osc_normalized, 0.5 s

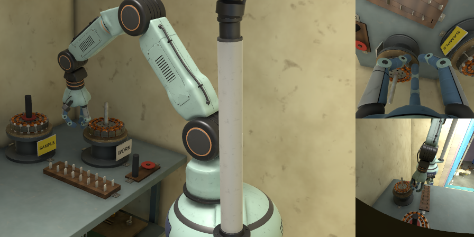R 436 -328 168, -2 -20 -98, 81 -58 10, 17, tips 0 -17 146, 15 8 146, -13 8 147. Base. Camera 6 1157 806, 5 -93 -37, -99 -8 7

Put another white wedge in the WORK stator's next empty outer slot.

[0.385, 0.351, -0.433, 0.204, -0.046, -0.377, 0.74, 0.000, 0.000, 0.000, 0.000, 0.000, 0.000, 0.000, 0.000, 0.000, 0.000, 0.000, 0.000]
